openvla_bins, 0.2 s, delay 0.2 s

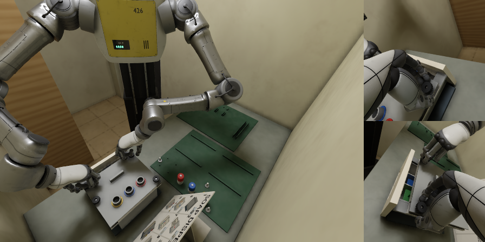R -360 241 622, -6 75 66, 83 -33 45, 33, tips 15 26 134, 25 75 136, 6 75 135, -11 44 71. L -222 146 739, -5 73 68, 97 -14 22, 33, tips 15 -26 134, 26 -75 136, 7 -75 135, -11 -44 71. Base. Camera 752, 6 -74 -67

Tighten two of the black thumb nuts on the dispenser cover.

129 128 128 132 70 74 80 128 128 128 128 128 128 128 128 128 128 128 128 128 128 128 133 70 75 82 128 128 128 128 128 128 128 128 128 128 128 128 128 128 128
